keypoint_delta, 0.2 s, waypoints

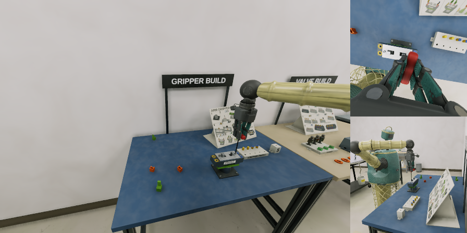R 337 323 524, 0 100 0, 99 0 10, 19. Base. Camera 559, 0 39 92, 100 0 0

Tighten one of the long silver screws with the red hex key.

R501500500517499501479499501 B500500500
